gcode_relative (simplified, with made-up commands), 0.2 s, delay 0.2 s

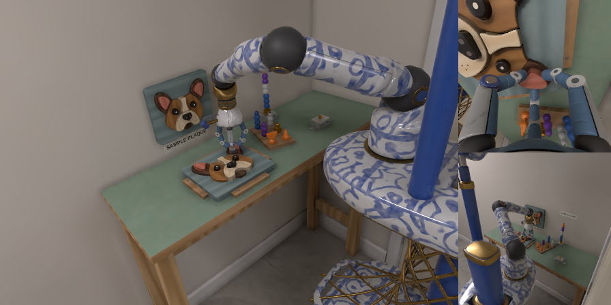R 521 183 49, 0 0 -100, 71 -70 0, 29, tips 0 -22 145, 19 11 146, -20 11 146. Base. Camera -218 816 622, 66 -54 -52, -69 -72 -12

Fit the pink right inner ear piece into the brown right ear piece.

G91 G1 X0.3 Y0.5 Z-0.2 A0.0 B0.0 C0.0 S14.0
